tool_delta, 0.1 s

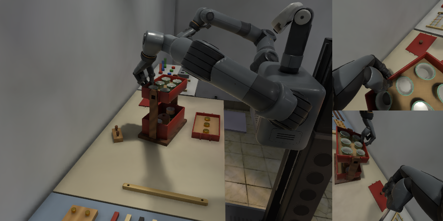R 102 321 1299, 0 100 1, -97 0 -25, 0, tips 23 44 81, 23 47 124, 6 44 75, -13 40 67. L -59 402 1019, 33 94 -1, 82 -30 -48, 0, tips 17 -39 123, 24 -56 125, 6 -55 124, -14 -43 56. Base. Camera 636, 2 46 89, 100 -4 0

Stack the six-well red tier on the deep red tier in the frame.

R500500500t500501500i500499500m500500501r500500500 L496494521499501500499t502474488i499513495m500512494r500500500 B500500500
